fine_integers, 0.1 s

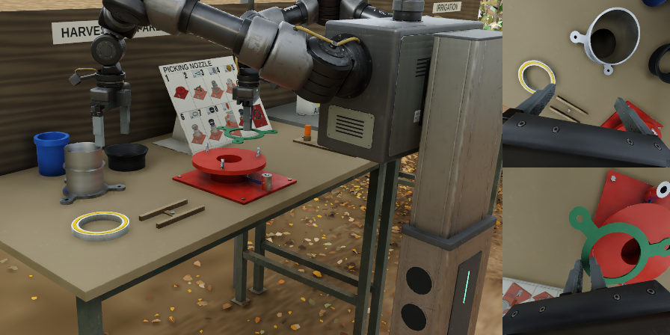R 543 -6 130, -1 0 -100, -58 81 0, 14. L 561 430 172, 0 0 -100, 49 -87 0, 110. Base. Camera -642 1130 565, 68 -66 -33, -69 -72 3
54284,-635,12968,9538,-29863,46,1401,56144,42984,17195,-30376,-7994,-22,11000,0,0,0

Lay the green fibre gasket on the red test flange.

53321,3950,11733,9788,-29846,-28,926,56108,42967,17191,-30379,-7996,-26,11000,0,0,0
